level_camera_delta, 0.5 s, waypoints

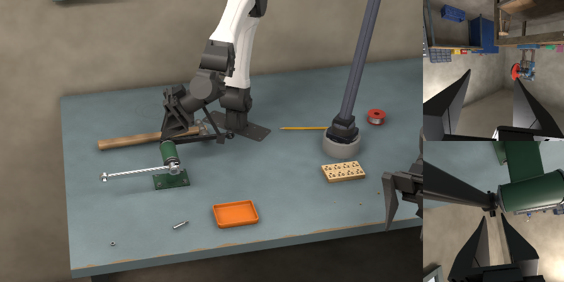R -121 1018 1474, -84 53 -5, 5 0 -100, 26. L 410 1016 1103, -52 31 -80, 79 -19 -59, 75. Camera 1128, 0 58 82, 100 0 0

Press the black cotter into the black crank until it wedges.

R530455501500500499519 L500500500
